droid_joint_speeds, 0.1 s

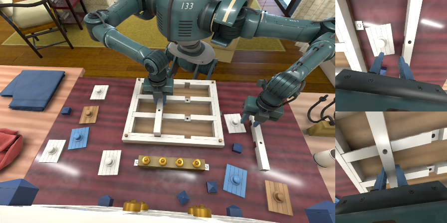R joints 91 -4 -92 83 -89 87 -123, 395 112 73, 1 1 -100, -50 87 0, 23. L joints 77 105 -81 123 91 -85 32, 281 462 71, 0 -1 -100, -25 97 -1, 38. Torso joints 332. Base. Camera 691 362 599, -44 -32 -84, -56 83 -2

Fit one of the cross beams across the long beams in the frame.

[0.00, 0.00, 0.00, 0.00, 0.00, 0.00, 0.00, 1.00, -0.10, 0.07, -0.13, -0.43, 0.08, 0.21, -0.07, 0.65, 0.000, 0.000, 0.000, 0.00]
